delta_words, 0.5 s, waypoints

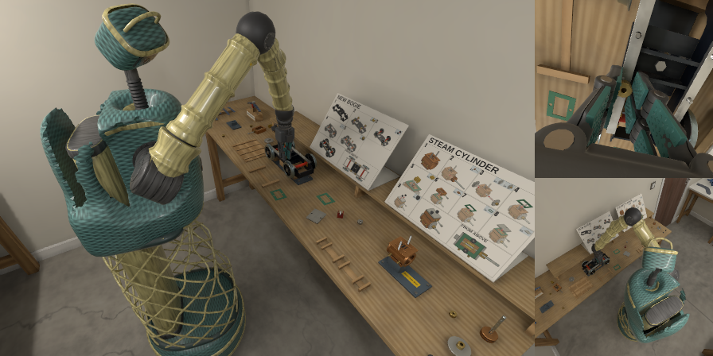R 61 769 1219, 1 100 -1, 90 0 44, 16. Base. Camera 883, -2 60 80, 100 4 0

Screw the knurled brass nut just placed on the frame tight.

R up 8 ccw 50 open 15 B500500500
